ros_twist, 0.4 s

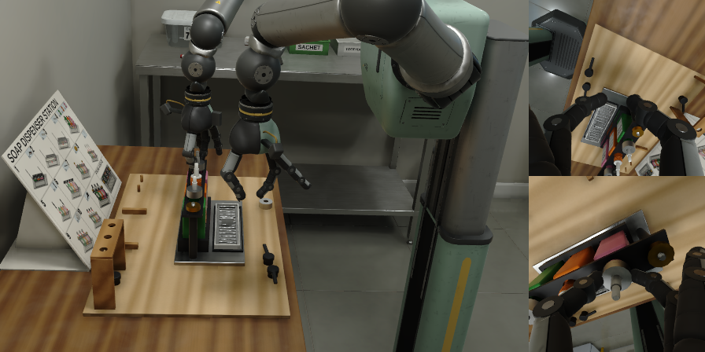R 510 -68 163, 0 0 -100, -37 -93 0, 27, tips 0 -23 144, 23 84 143, 0 21 146, -23 82 144. L 396 252 250, 0 0 -100, 94 33 0, 21, tips 0 20 145, 23 -102 129, 0 -19 147, -23 -103 129. Base. Camera 453 1257 764, -7 -90 -43, -100 5 6

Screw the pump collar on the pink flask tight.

right_twist: {linear: {x: 0.000, y: 0.000, z: 0.000}, angular: {x: 0.00, y: 0.00, z: -1.21}}
right_gripper: {position: 0.012}
right_thumb: {thumb_x: 0.000, thumb_y: 0.000, thumb_z: 0.000}
right_index: {index_x: 0.000, index_y: 0.000, index_z: 0.000}
right_middle: {middle_x: 0.000, middle_y: 0.000, middle_z: 0.000}
right_ring: {ring_x: 0.000, ring_y: 0.000, ring_z: 0.000}
left_twist: {linear: {x: 0.000, y: 0.000, z: 0.000}, angular: {x: 0.00, y: 0.00, z: 0.00}}
left_gripper: {position: 0.022}
left_thumb: {thumb_x: 0.000, thumb_y: 0.000, thumb_z: 0.000}
left_index: {index_x: 0.000, index_y: 0.000, index_z: 0.000}
left_middle: {middle_x: 0.000, middle_y: 0.000, middle_z: 0.000}
left_ring: {ring_x: 0.000, ring_y: 0.000, ring_z: 0.000}
cmd_vel: {linear: {x: 0.000, y: 0.000}, angular: {z: 0.000}}
